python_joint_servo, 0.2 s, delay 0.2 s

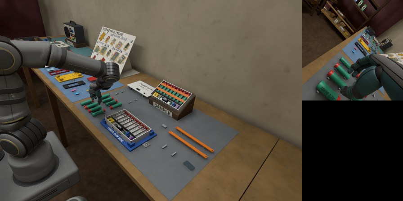R joints 55 -4 46 118 47 78 -115, 364 86 71, 1 11 -99, 0 99 11, 31, tips 13 17 104, 20 60 105, 5 62 105. Torso joints 417. Base. Camera 51 -585 508, 60 61 -52, 73 -68 6
arm.servo_j([0.960, -0.068, 0.810, 2.060, 0.819, 1.357, -2.003])
arm.gripper.move(0.031)
arm.move_thumb(0.013, 0.017, 0.104)
arm.move_index(0.020, 0.060, 0.105)
arm.move_middle(0.005, 0.062, 0.105)
torso.move(0.417)
base.move(0.000, 0.000, 0.000)

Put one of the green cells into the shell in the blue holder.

arm.servo_j([0.792, -0.027, 0.982, 2.030, 0.764, 1.117, -1.722])
arm.gripper.move(0.019)
arm.move_thumb(0.013, 0.027, 0.103)
arm.move_index(0.020, 0.055, 0.105)
arm.move_middle(0.005, 0.055, 0.104)
